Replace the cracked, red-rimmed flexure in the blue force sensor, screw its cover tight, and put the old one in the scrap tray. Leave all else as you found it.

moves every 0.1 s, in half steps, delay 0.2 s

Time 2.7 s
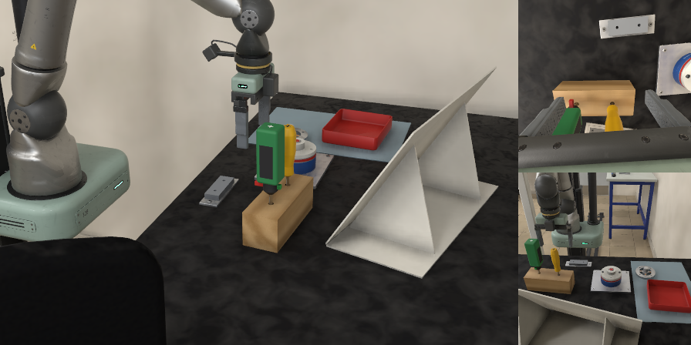C526 R497635573500600500534500594110e415541588

hold
R494502502498494501500
R487506504496482501500
R478512505494468502500
R470518505492454500500
R464520507492446500500
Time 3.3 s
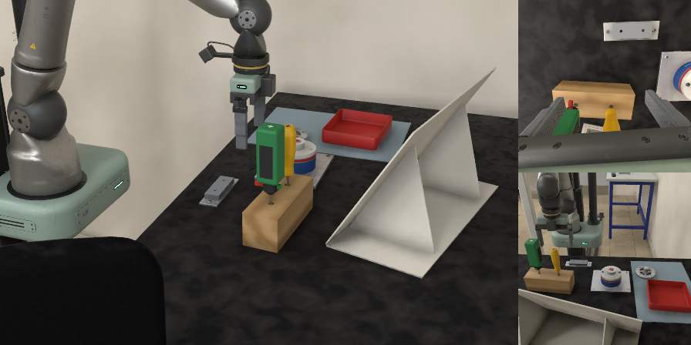C526 R495636574500600498524502597110e414541589

R464520505490442501500
R468522499489442499500
R472520496491442497500
R474520489491442497500
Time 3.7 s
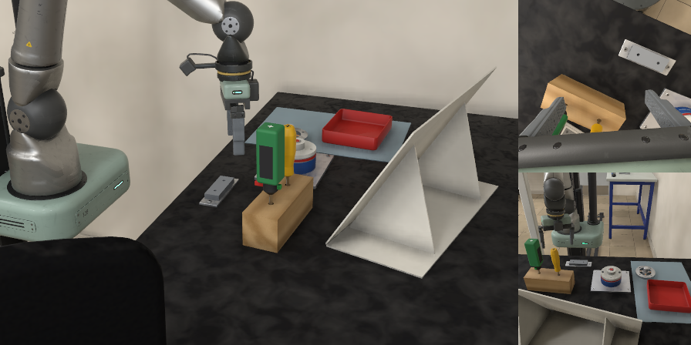C526 R488641575502600491482509598110e409539591

R478522484491442497500
R486522475492442494500
R491522465491442492500
R495526462493444492500
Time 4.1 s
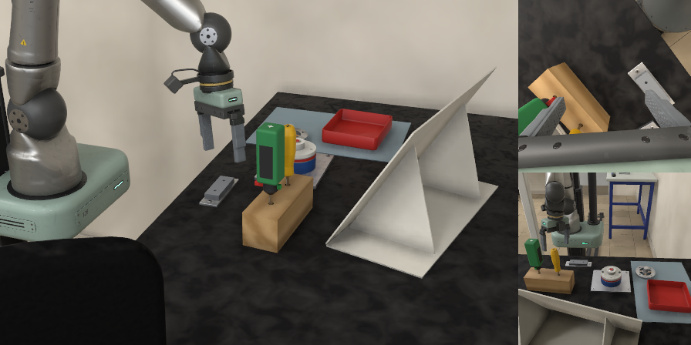C526 R482646572510599486441517579110e403538593

R497530463494446494500
R499532469496458495500
R499532482497474497500
R499524490497488497500
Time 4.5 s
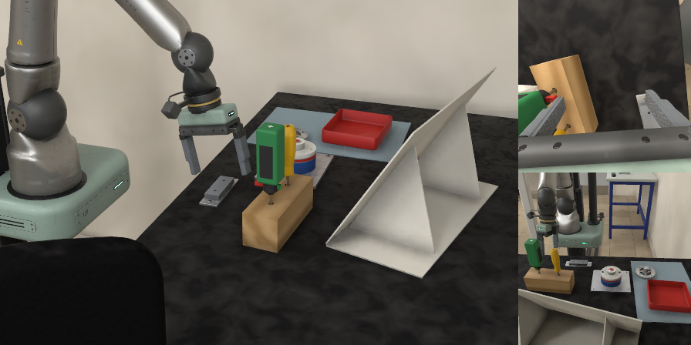C526 R481653563522597489414525545110e402538591

R499510496499496498500
hold
hold
hold
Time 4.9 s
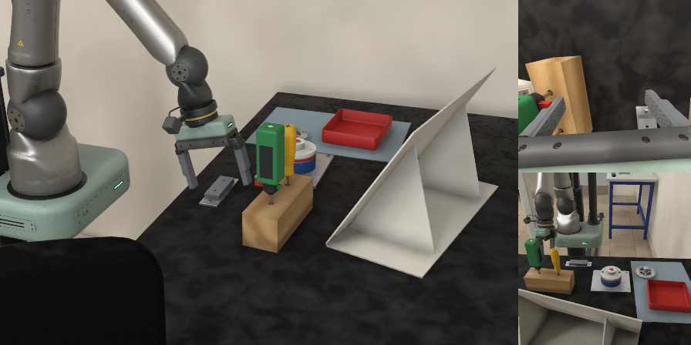C526 R481656562524597489412526540110e404538590

R510498497
R517498495500502500500
R515500495
R511500496
R511500495
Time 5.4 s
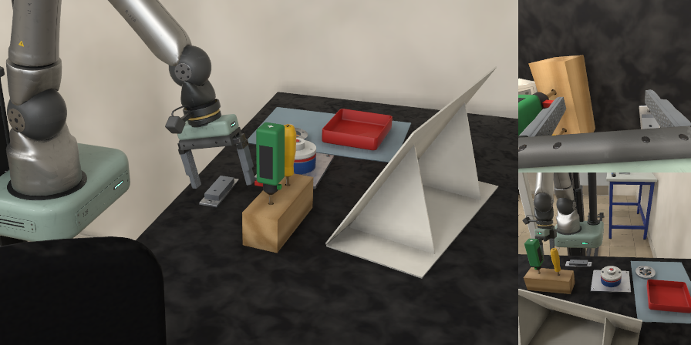C526 R483655561524597489412526541110e405539589

R511500495
R509500495
R508500498
R506500498
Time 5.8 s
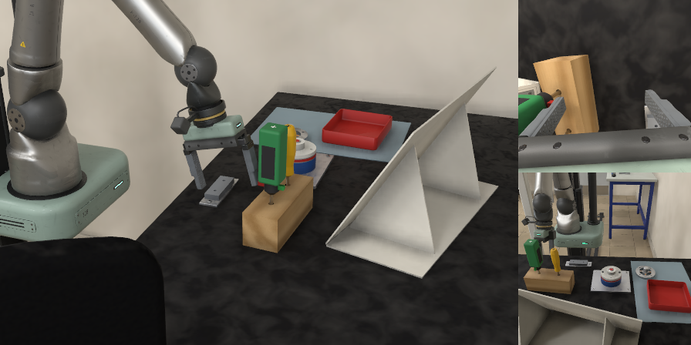C526 R485655560524597489412526541110e407539588

hold
hold
R489488505
R480472510
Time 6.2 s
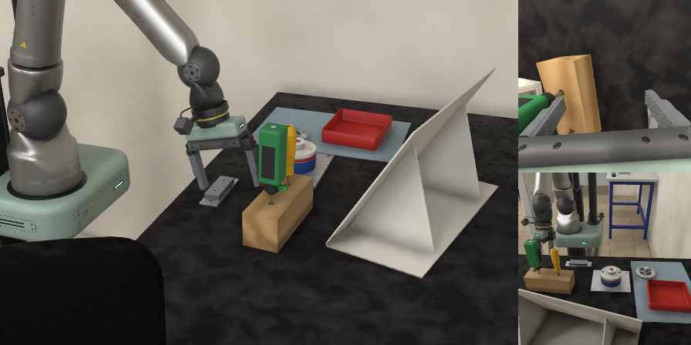C526 R486655560524597489412526541110e408539587

R481450508
R490434503
R496418501
R500408500
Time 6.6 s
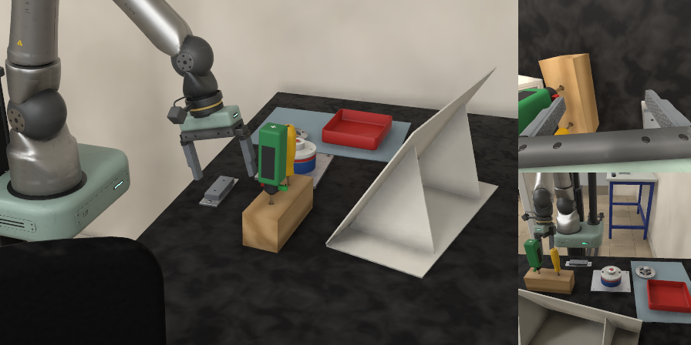C526 R483649561524596489412526541110e401538591

R502406499
R504408499501500502494
R513416494502500506500
R528428487505500509484
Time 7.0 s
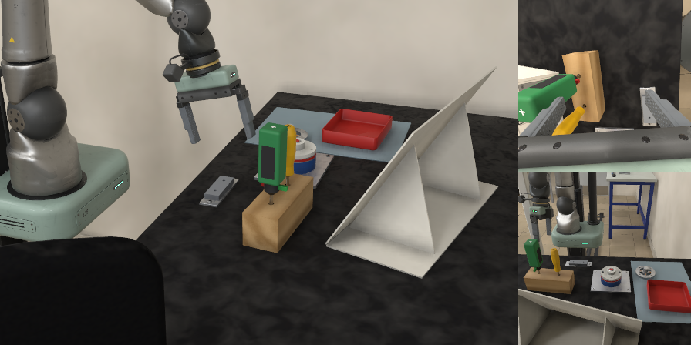C526 R483629561524596489413526541110e392537598

R550456478509500514500
R566482469510500520485
R573504465509500522500
R568516469508500520495
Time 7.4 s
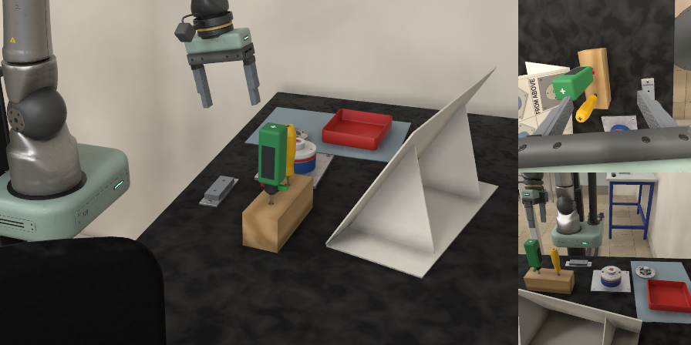C526 R489613559517598492411519542088e396537594

R552520478507500515500
R531520486505500509500
R513512494
hold
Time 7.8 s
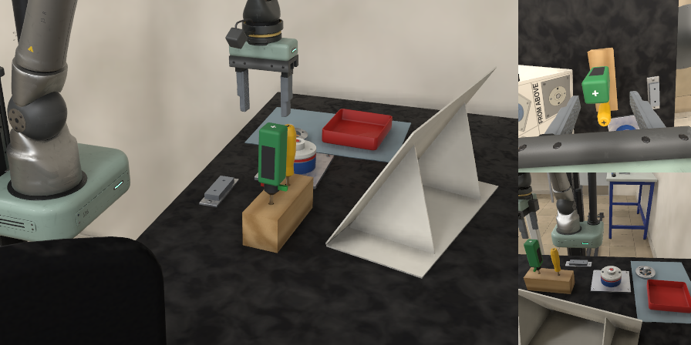C526 R504616552501600500409501542068e420544580

hold
R500500500500500500500
R500502500
R500520500
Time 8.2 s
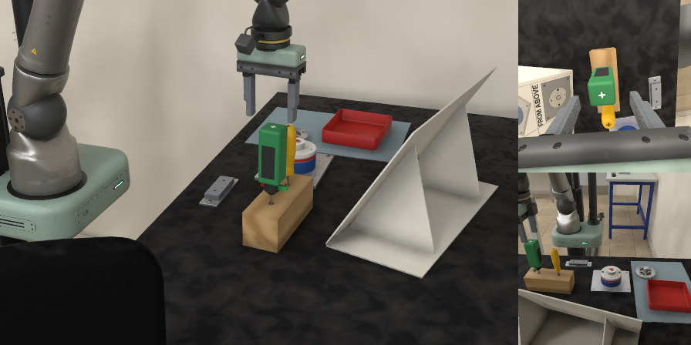C526 R505617551500600500409500542068e420544580

R502542499498498501500
R502562499
R500570500
R500562500
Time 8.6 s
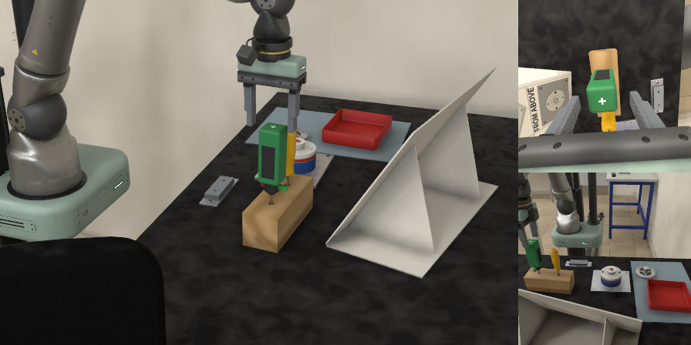C526 R505626551500600499409500541068e422545579

R500546500
R498524501
R500506500
R500500500
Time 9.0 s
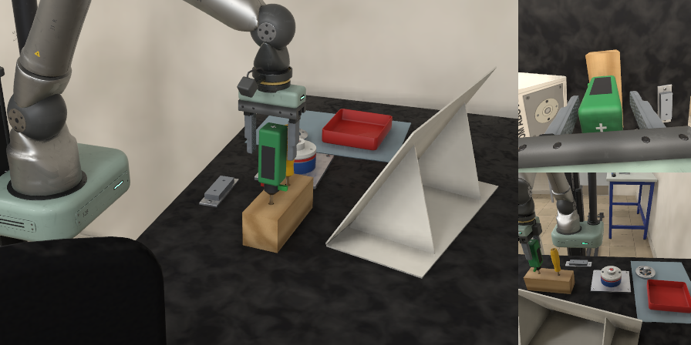C526 R505636551500600499409500541068e424546578

R500500500500500500460
R500500500500500500460
R500500500500500500460
R500500500500500500490
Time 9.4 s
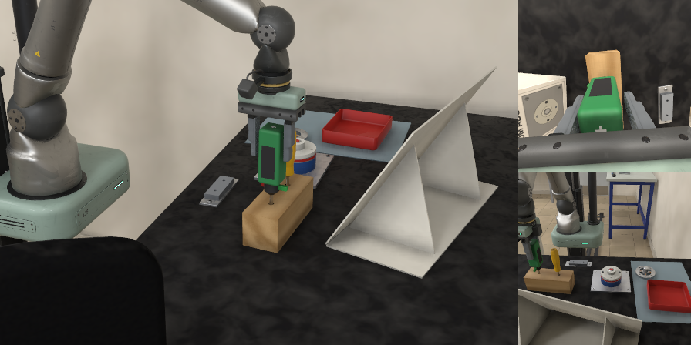C526 R505636551500600499409500541042e424547578

R500500500500500500490
R500500500500500500490
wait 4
R500480500
R500456500
R500432500
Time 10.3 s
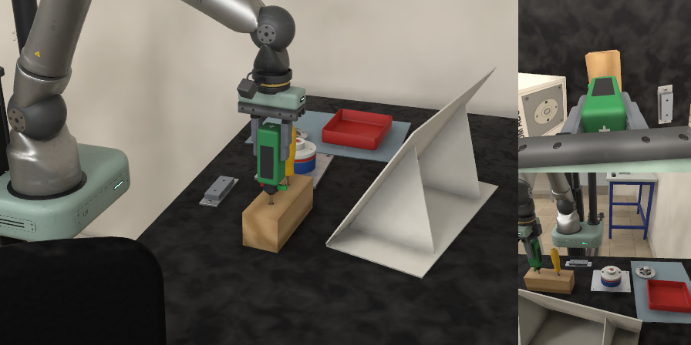C526 R505635551500600499409500541042e424546578

R500416500
R501406502
R500406508
R499420530
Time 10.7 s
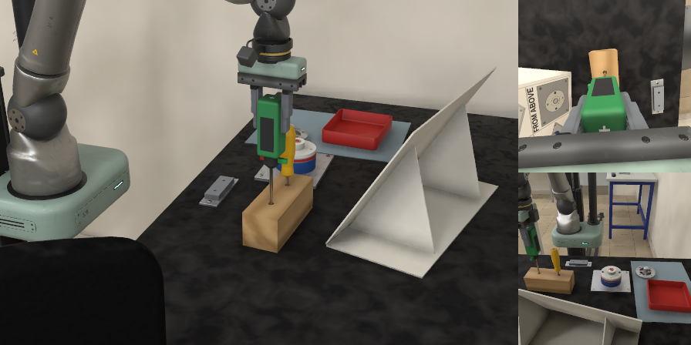C526 R505620551500600499409500541042e421545579

R496442554
R495472579
R494498596
R492510605
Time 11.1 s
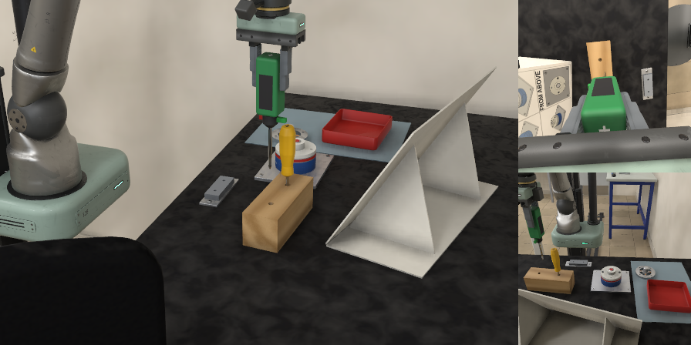C526 R504604562500600499409500541042e417542585

R492512605
R496514604
R502514604
R516514600
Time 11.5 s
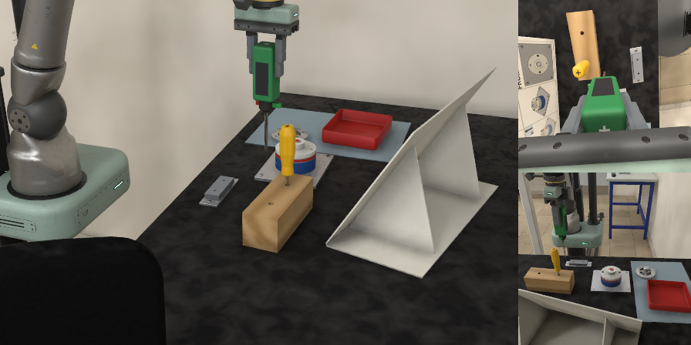C526 R503607583500600499409500541042e414541590

R528514598
R540514597
R545512593502500499500
R548514590
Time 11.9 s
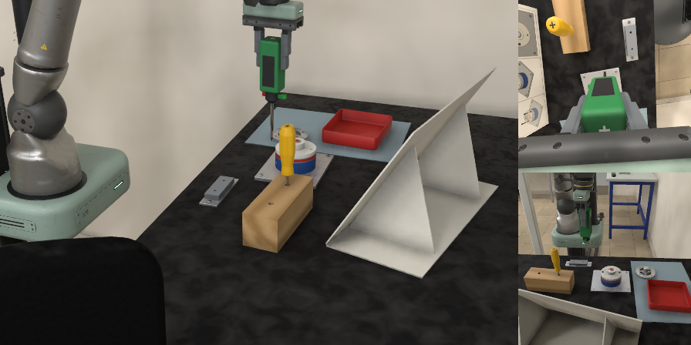C526 R509611608500600499409500541042e421543594

R548516590
R545522585
R539528574
R524532545
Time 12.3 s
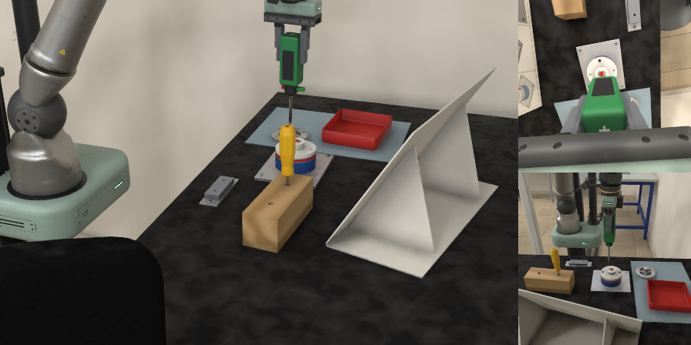C526 R519614626499600499409500542042e431547597

R510530518
R503516503
hold
hold
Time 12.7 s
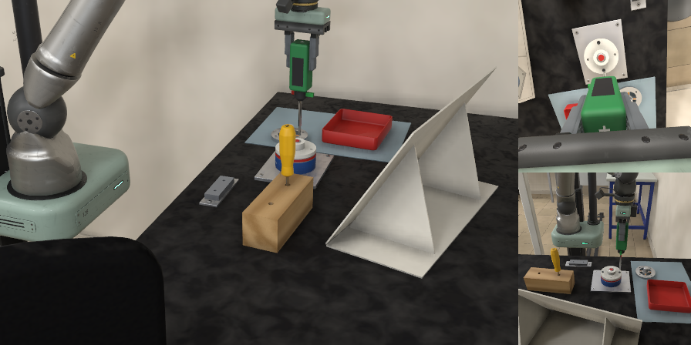C526 R523621634500600500409500542042e440552601

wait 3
R501502498
R503508495
R501512496
R499510498
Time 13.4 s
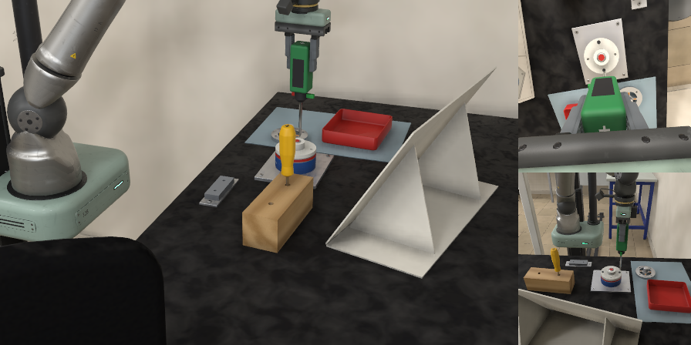C526 R524622634500600500409500541042e440553601

R500510500
R500514500
R500514500
hold
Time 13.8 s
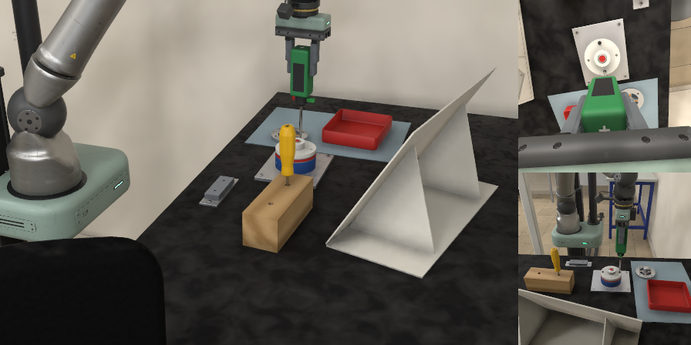C526 R524624634500600500409500541042e440553601

hold
hold
hold
hold
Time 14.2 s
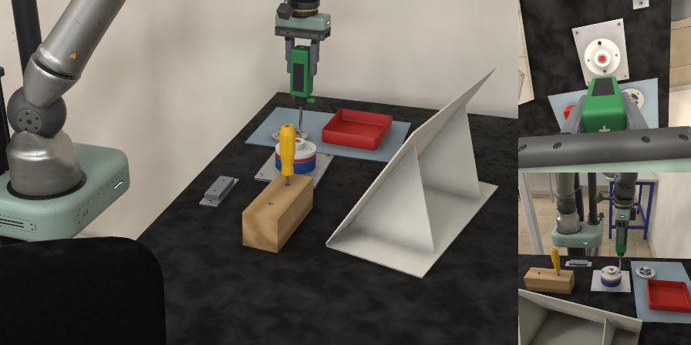C526 R524624634500600500409500542042e440553601

hold
hold
R502514499
hold
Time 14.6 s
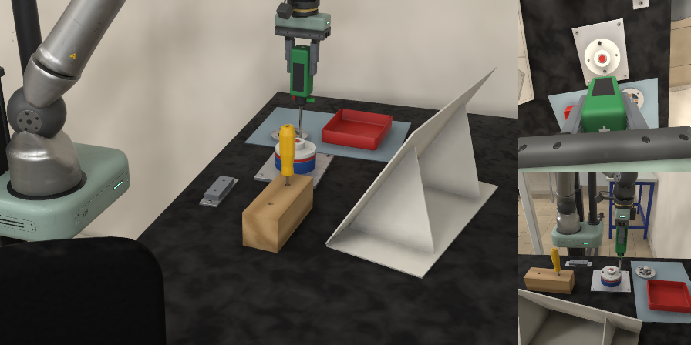C526 R524623634500600500409500542042e440553601

R500514500
R500514500
hold
hold
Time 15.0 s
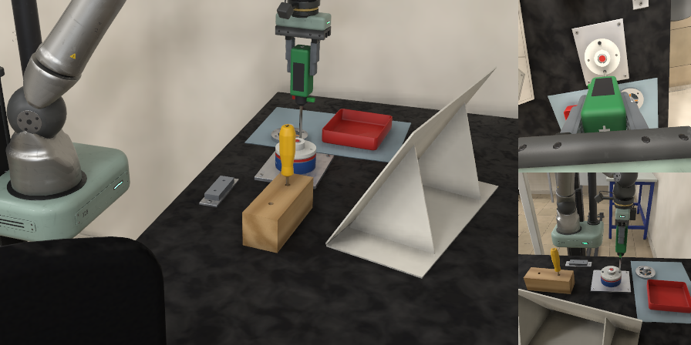C526 R524623634500600500409500542042e440553601

hold
R500514500
hold
R500512500
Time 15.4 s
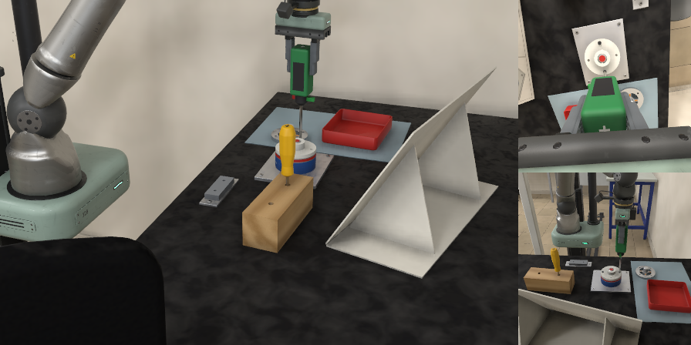C526 R524623634500600500409500542042e440553601

hold
hold
hold
hold
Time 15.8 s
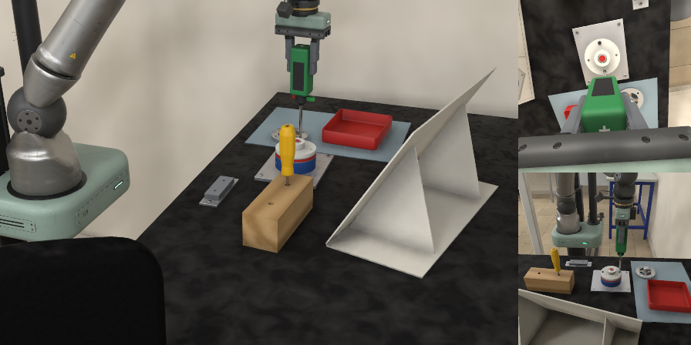C526 R524623634500600500409500542042e440553601

hold
hold
hold
hold
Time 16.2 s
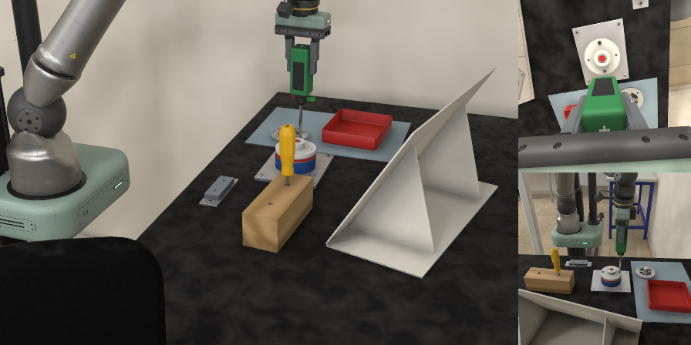C526 R524623634500600500409500541042e440553601

hold
hold
hold
R502512499
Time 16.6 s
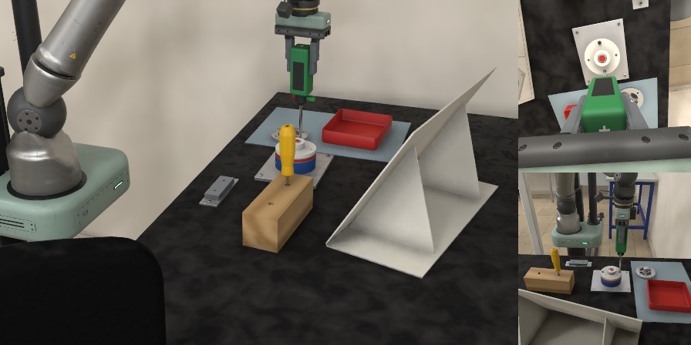C526 R524623634500600500409500541042e440553601

hold
hold
R500514500
hold
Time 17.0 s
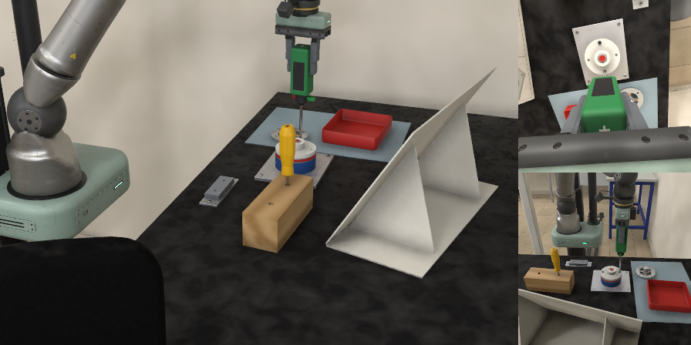C526 R524623634500600500409500541042e440553601

hold
hold
R500506500
R499496498
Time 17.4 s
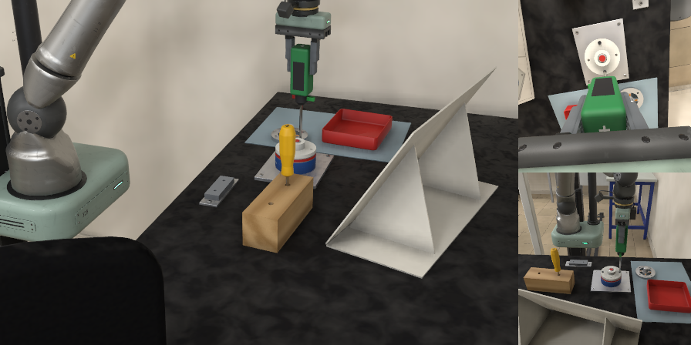C526 R524623634500600500409500541042e440553601

R497482490
R494468479
R483466453
R478474434
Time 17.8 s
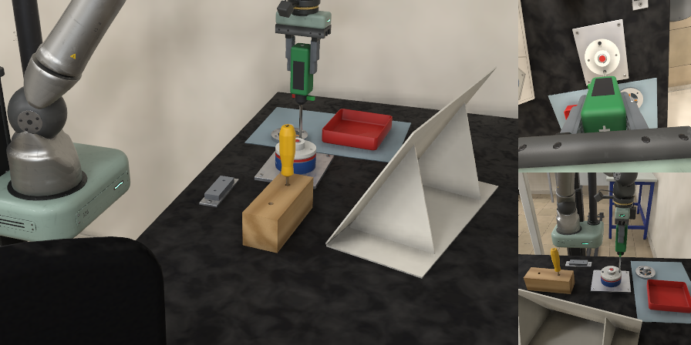C526 R523620632500600500409500541042e439552600

R478494434
R482516449
R489526472
R496526489
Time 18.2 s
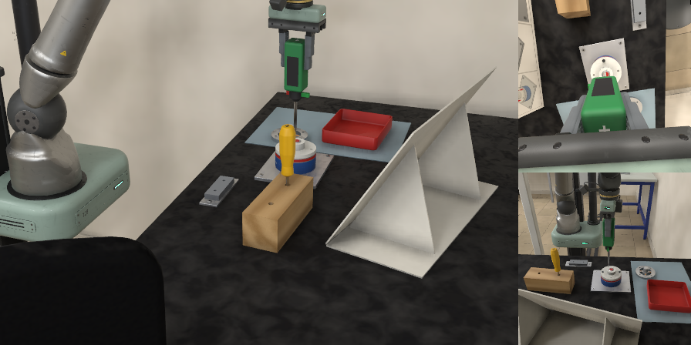C526 R519617620500600500409500541042e433548596

R499518498
hold
hold
hold
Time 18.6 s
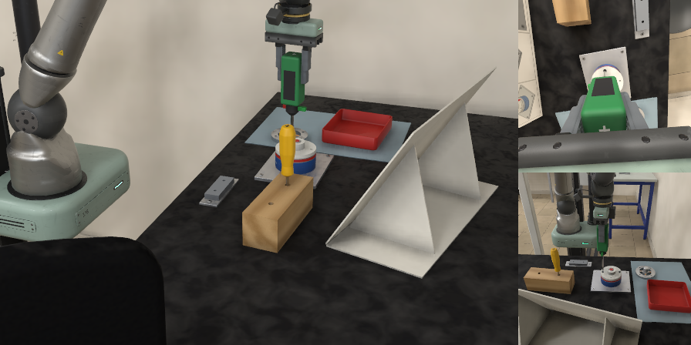C526 R518623617500600500409500541042e432548595

hold
R500504500
R502510499
R502512499
R500512500
